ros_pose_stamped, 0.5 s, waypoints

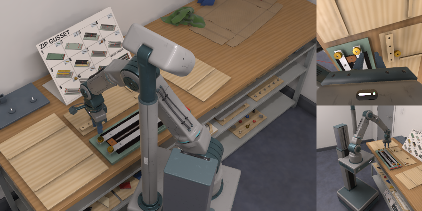R 170 473 69, 0 1 -100, 62 79 1, 32. Base. Camera -816 -141 1379, 65 23 -72, 34 -94 0
pose: {position: {x: 0.1705, y: 0.4733, z: 0.0687}, orientation: {x: 0.327, y: 0.945, z: 0.005, w: 0.001}}
gripper: {position: 0.0324}
base: {forward: 0.0000, left: 0.0000, turn_left: 0.000}

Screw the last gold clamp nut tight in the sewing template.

pose: {position: {x: 0.2299, y: 0.5201, z: 0.0696}, orientation: {x: -0.181, y: 0.984, z: 0.002, w: 0.005}}
base: {forward: -0.0001, left: 0.0000, turn_left: 0.001}
